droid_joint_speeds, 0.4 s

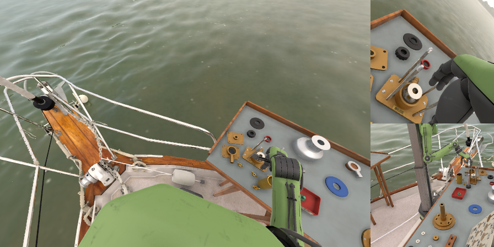R joints -7 23 126 -85 28, 423 -286 168, 0 -10 -99, 94 -34 4, 72, tips 15 3 124, 24 90 125, 6 91 125, -10 40 66. Torso joints 920. Base. Camera 116 24 772, 52 19 -83, 34 -94 0

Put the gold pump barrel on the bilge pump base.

[-0.33, 0.34, 0.16, -0.10, 0.66, 0.25, 0.000, 0.000, 0.000, 0.000, 0.000, 0.000, 0.000, 0.000, 0.000, 0.000, 0.000, 0.000, 0.000, 0.000, 0.000, 0.000]
